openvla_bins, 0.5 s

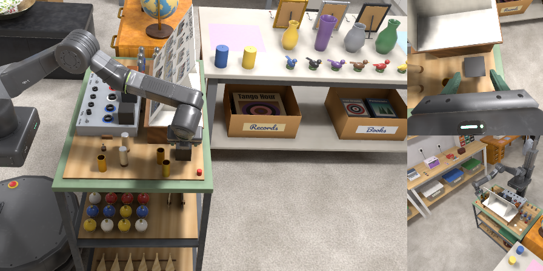R -67 25 1391, -7 29 95, 100 4 6, 69. Base. Camera 1068, 7 -73 -68

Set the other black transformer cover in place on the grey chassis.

126 137 159 129 128 128 159 128 128 128
